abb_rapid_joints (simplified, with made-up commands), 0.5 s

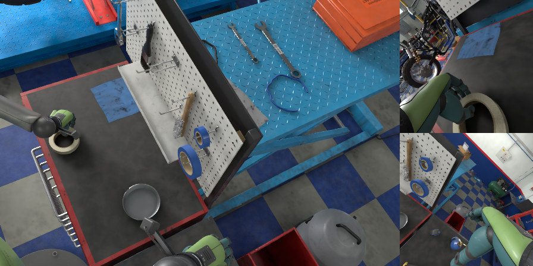R joints 159 60 -109 90 -80 104 -143, 427 -384 544, 0 0 -100, 98 -21 0, 96, tips 15 -12 123, 21 106 124, 4 106 125, -13 107 122, -28 104 102. L joints 102 58 -126 117 -137 69 -74, 517 310 22, 0 0 -100, -86 -51 0, 25, tips 15 -27 124, 21 -65 125, 4 -69 125, -13 -67 121, -28 -68 109. Camera 225 -374 1401, 44 21 -88, 69 -70 18
T_ROB_R: MoveAbsJ [159.4,59.6,-108.6,89.6,-80.1,103.6,-142.8], v10, fine, tool0;
T_ROB_R: g_MoveTo 96.0;
T_ROB_R: Set_thumb [15.0,-12.0,123.1];
T_ROB_R: Set_index [21.1,105.6,124.2];
T_ROB_R: Set_middle [4.0,106.3,125.3];
T_ROB_R: Set_ring [-12.5,106.7,121.6];
T_ROB_R: Set_little [-28.1,104.4,102.2];
T_ROB_L: MoveAbsJ [101.7,57.7,-126.1,117.0,-136.7,69.3,-74.1], v10, fine, tool0;
T_ROB_L: g_MoveTo 25.0;
T_ROB_L: Set_thumb [15.3,-27.0,123.8];
T_ROB_L: Set_index [21.0,-65.3,125.3];
T_ROB_L: Set_middle [4.0,-68.7,124.9];
T_ROB_L: Set_ring [-12.5,-67.2,121.5];
T_ROB_L: Set_little [-27.9,-68.4,109.4];

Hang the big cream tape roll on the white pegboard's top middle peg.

T_ROB_L: MoveAbsJ [101.4,57.7,-126.1,117.0,-137.2,69.1,-73.8], v10, fine, tool0;
T_ROB_L: g_MoveTo 12.5;
T_ROB_L: Set_thumb [15.0,-31.7,124.1];
T_ROB_L: Set_index [21.0,-56.8,125.5];
T_ROB_L: Set_middle [4.0,-60.2,125.0];
T_ROB_L: Set_ring [-12.6,-57.7,121.5];
T_ROB_L: Set_little [-27.0,-58.8,109.4];
